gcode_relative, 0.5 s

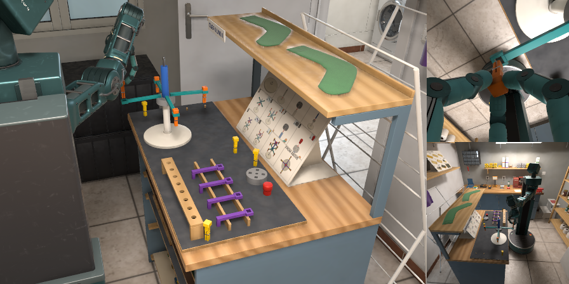R 619 -270 258, -1 1 -100, -85 -52 0, 16, tips 0 -16 152, 13 7 152, -16 9 152. Base. Camera -798 -125 834, 82 -27 -51, -31 -95 1

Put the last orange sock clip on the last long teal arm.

G91 G1 X-0.9 Y-0.1 Z-7.1 A-1.1 B-0.2 C0.5 S1.1
M100 (middle) 0.3 -0.2 -0.9
